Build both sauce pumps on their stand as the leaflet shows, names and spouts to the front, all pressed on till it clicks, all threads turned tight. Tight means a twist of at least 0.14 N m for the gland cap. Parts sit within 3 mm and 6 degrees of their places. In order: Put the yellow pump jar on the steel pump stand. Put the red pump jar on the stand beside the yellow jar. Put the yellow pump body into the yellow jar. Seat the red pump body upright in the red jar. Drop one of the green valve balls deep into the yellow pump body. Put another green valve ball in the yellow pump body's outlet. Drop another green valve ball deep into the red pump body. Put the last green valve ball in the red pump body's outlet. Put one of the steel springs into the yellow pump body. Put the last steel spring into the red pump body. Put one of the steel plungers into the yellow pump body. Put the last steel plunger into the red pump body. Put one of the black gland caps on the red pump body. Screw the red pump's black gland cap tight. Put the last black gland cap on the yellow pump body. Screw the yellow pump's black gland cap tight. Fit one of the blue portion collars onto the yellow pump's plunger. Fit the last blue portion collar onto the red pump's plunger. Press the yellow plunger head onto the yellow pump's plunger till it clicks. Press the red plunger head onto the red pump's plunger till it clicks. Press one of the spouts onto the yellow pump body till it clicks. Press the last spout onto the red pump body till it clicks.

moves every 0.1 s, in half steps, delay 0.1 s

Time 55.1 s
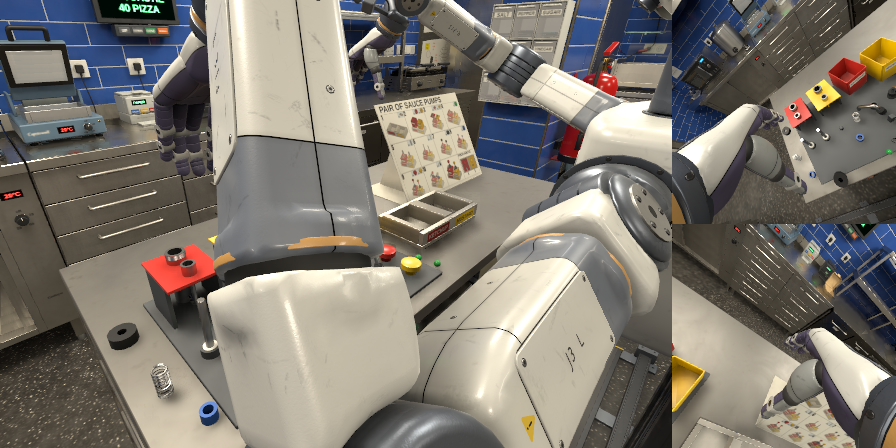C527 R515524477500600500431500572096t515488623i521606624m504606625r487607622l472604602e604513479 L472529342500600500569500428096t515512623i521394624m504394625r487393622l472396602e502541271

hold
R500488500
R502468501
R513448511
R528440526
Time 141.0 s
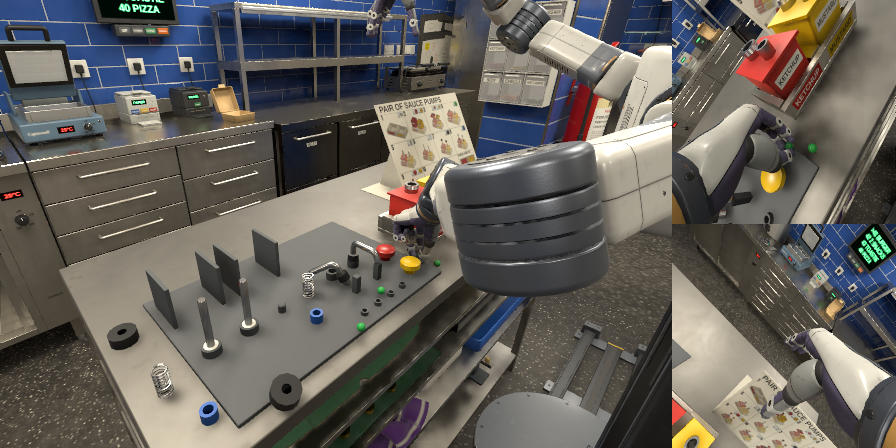C527 R534492499500600500414500552096t515488623i521606624m504606625r487607622l472604602e619490513 L542598413500600500524500403004t515465624i525444625m506447624r490460560l479460554e532526311

hold
hold
Li498509497m500504499r500499499l500499498
hold
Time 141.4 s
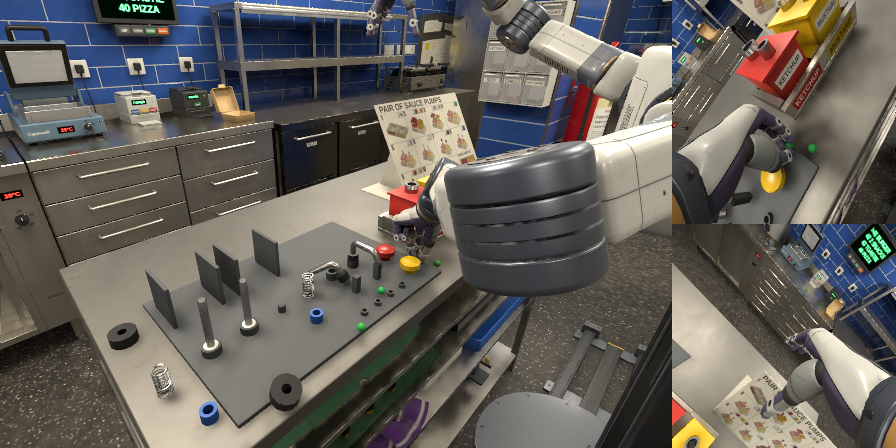C527 R534492499500600500414500552096t515488623i521606624m504606625r487607622l472604602e619490513 L542598413500600500524500403004t514465624i524444626m506447624r490459558l478459552e532526311

hold
L500478500r499499499
L501448502
Re500498500 L504410514500502500500e498456501
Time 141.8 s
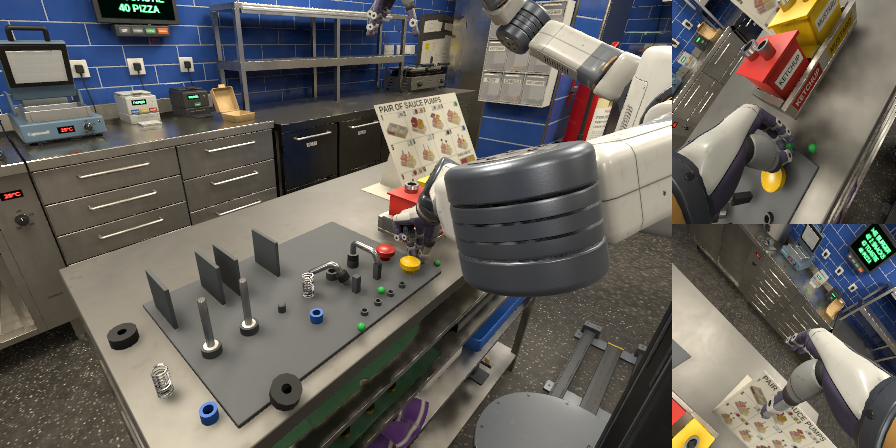C527 R534492499500600500414500552096t515488623i521606624m504606625r487607622l472604602e619490513 L542597413500600500524500403004t514465624i524444626m506447625r490458557l478458551e532526311

L511386524500506500500e493444514
L521380548500514500500e482440540
L530392573500520500500e470444574
L537414600498526501500e460446608
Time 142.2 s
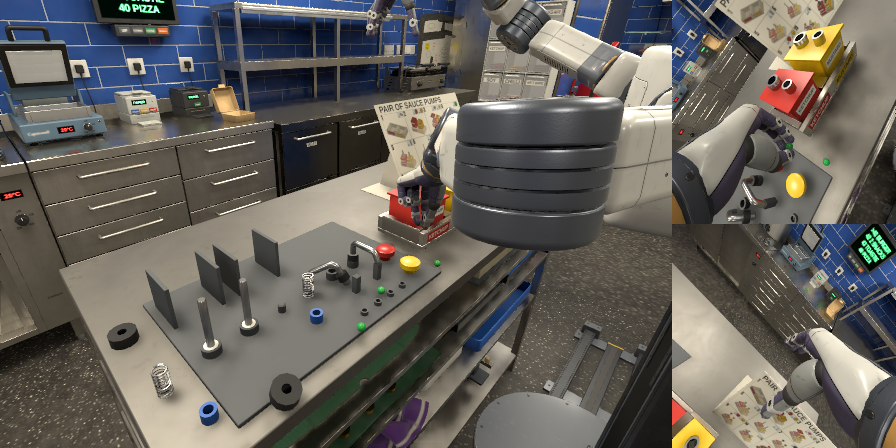C527 R534492499500600500414500552096t515488623i521606624m504606625r487607622l472604602e619490513 L544576418500600500520500402004t514465624i524444626m506447625r490458556l478458551e531516314

L544438617500528500500e463456632
L550462625500532500500e472466642
L552474631500534500500e481478646
L552482631500534500500e491490645
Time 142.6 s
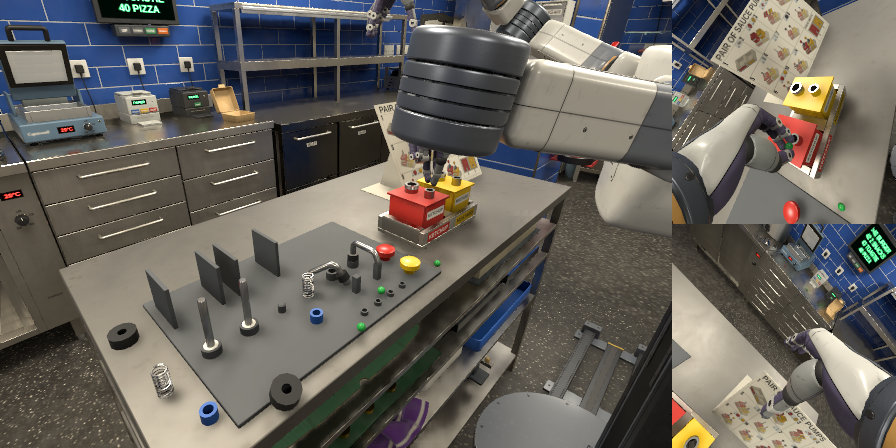C527 R534492499500600500414500552096t515488623i521606624m504606625r487607622l472604602e619490513 L553562440500600500501500400004t514465624i524444626m506447625r490458556l478458551e524507338

L548486626502532499500e503496636
L541496607502526499500
L532510582502520499500
L520528551502514499500
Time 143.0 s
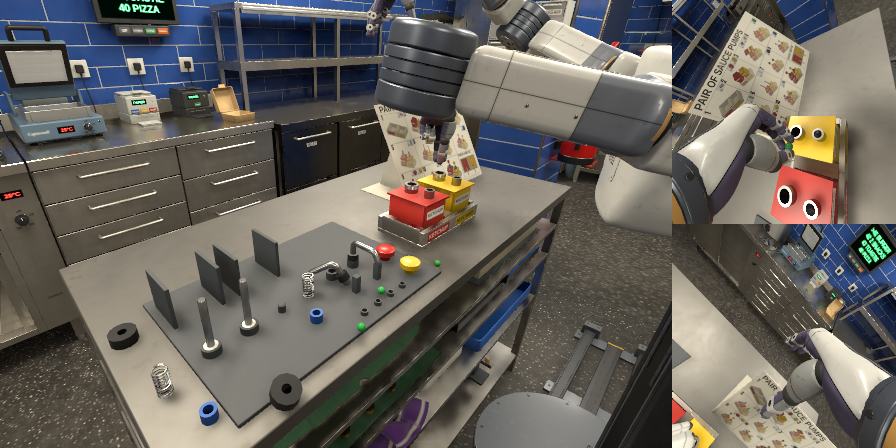C527 R534492499500600500414500552096t515488623i521606624m504606625r487607622l472604602e619490513 L563560465500600499479499402004t514465624i524444626m506447625r490458556l478458551e524505366

L509540525
L502530508
hold
L500500500
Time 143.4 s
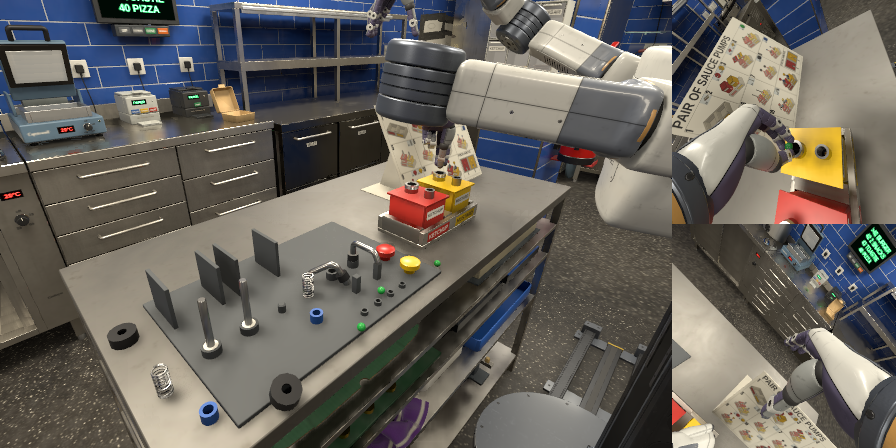C527 R534492499500600500414500552096t515488623i521606624m504606625r487607622l472604602e619490513 L565566472500600500473500404004t514465624i524444626m506447625r490458556l478458551e525510374

hold
hold
hold
hold
Lt502488496i498510496m500503498r500499500
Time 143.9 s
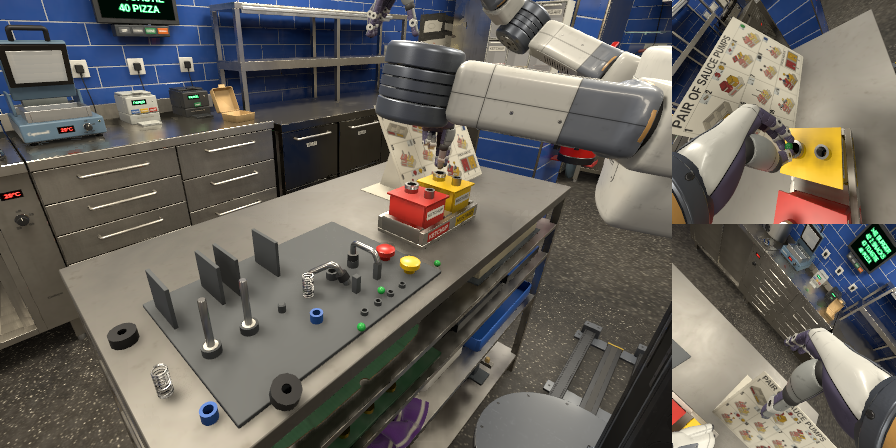C527 R534492499500600500414500552096t515488623i521606624m504606625r487607622l472604602e619490513 L565566472500600500473500404004t514465624i524444626m506447625r490458556l478458551e525510374

hold
hold
L500512500
L498520501500502500500
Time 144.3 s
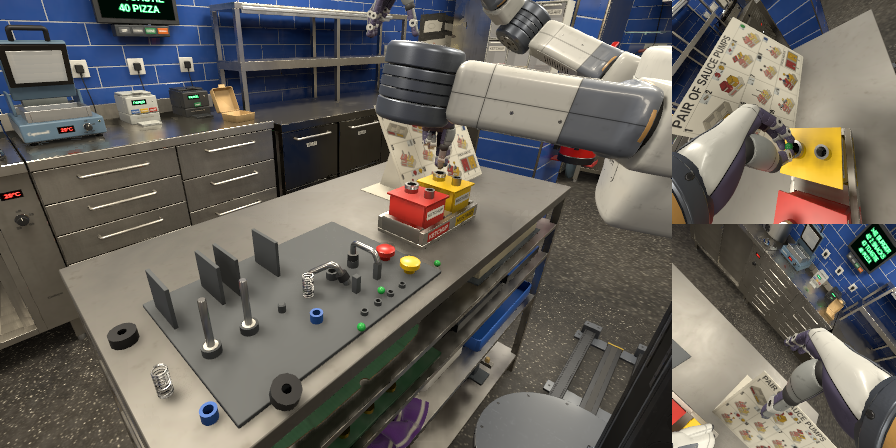C527 R534492499500600500414500552096t515488623i521606624m504606625r487607622l472604602e619490513 L565566472500600500473500404004t515465624i525445625m506447625r490457556l478458551e525510374

L500518500
Lt502490497i498507497m500502499
Lt501497499i499502499m500501500
Lt500501500i500499500m500499500
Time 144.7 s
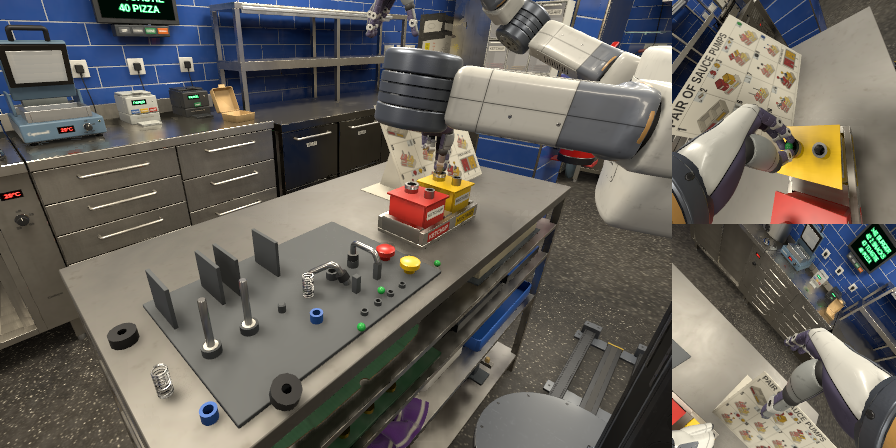C527 R534492499500600500414500552096t515488623i521606624m504606625r487607622l472604602e619490513 L565569472500600500472500404004t515465624i525444625m506447625r490457556l478458551e525512374

Lt500503500i500497500m500497500
Lt500505500i500495500m500495500
Lt500510500i501488500m500485500r500502503l500501504
Lt500506500i499491500m500488500r500503504l500501503
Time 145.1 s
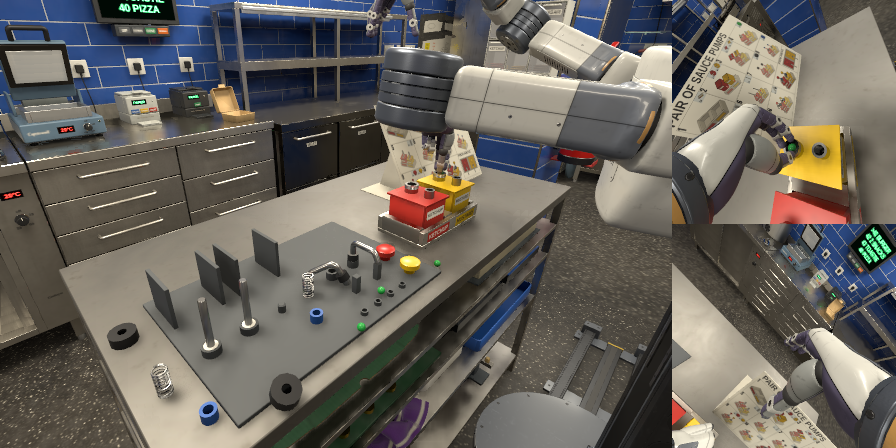C527 R534492499500600500414500552096t515488623i521606624m504606625r487607622l472604602e619490513 L565569472500600500472500404013t515469624i525440625m506443625r490457556l478458551e525512374

Lr500502506l501502505
Ll500500503
Li499500500m500500501l500500503
Lr500500502l500500502
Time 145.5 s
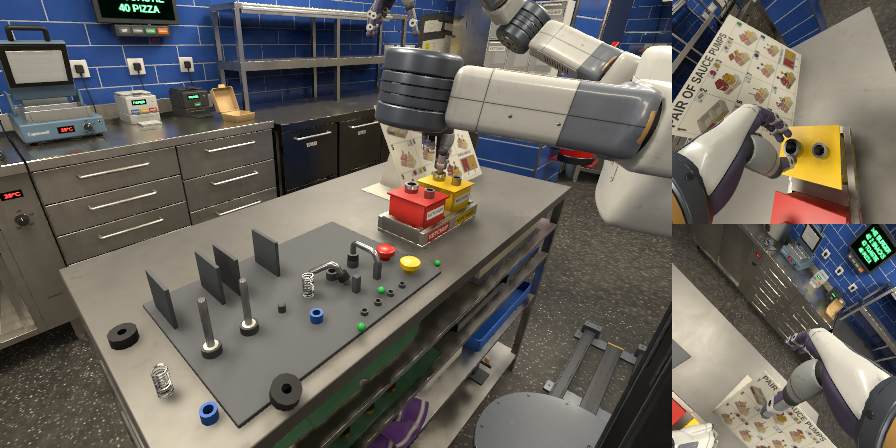C527 R534492499500600500414500552096t515488623i521606624m504606625r487607622l472604602e619490513 L565569472500600500472500404027t515474624i524432625m506432625r490460562l478460556e525512374

Lr500500502
Lr500500502l501500501
Lr500500502l501500501
hold
Ll500501501
L500486500
